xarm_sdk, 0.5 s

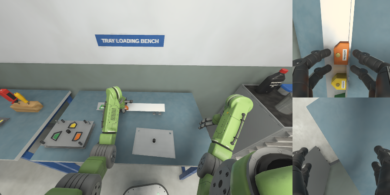R 376 -461 138, 0 0 -100, 57 82 0, 126, tips 18 -74 147, 18 74 147, -18 74 147, -18 -74 147. L 659 107 109, 39 -6 -92, -91 14 -39, 42, tips 19 29 146, 18 -28 146, -18 -28 146, -18 27 146. Base. Camera 114 -11 750, 70 -8 -71, -12 -99 0
right.set_servo_cartesian([375.7, -461.0, 138.0, 179.9, -0.1, 145.1])
right.set_gripper_position(850)
right.move_thumb(18.4, -73.9, 146.7)
right.move_index(18.4, 73.7, 146.7)
right.move_middle(-18.4, 73.7, 146.7)
right.move_ring(-18.4, -73.7, 146.7)
left.set_servo_cartesian([659.3, 106.7, 108.8, -156.9, 0.1, -98.4])
left.set_gripper_position(281)
left.move_thumb(18.6, 29.3, 145.9)
left.move_index(18.4, -28.3, 146.1)
left.move_middle(-18.4, -27.9, 146.1)
left.move_ring(-18.4, 27.4, 146.0)
base.move(0.0, 0.0, 0.0)

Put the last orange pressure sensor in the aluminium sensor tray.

right.set_servo_cartesian([375.5, -460.9, 138.1, 180.0, -0.1, 145.1])
right.move_thumb(18.4, -73.8, 146.7)
right.move_index(18.4, 73.6, 146.7)
right.move_middle(-18.4, 73.6, 146.7)
right.move_ring(-18.4, -73.6, 146.7)
left.set_servo_cartesian([666.4, 105.5, 92.6, -156.9, -0.1, -98.4])
left.set_gripper_position(194)
left.move_thumb(18.6, 22.3, 146.5)
left.move_index(18.4, -24.4, 146.2)
left.move_middle(-18.4, -23.3, 146.4)
left.move_ring(-18.4, 22.8, 146.3)
base.move(0.0, -0.1, 0.0)
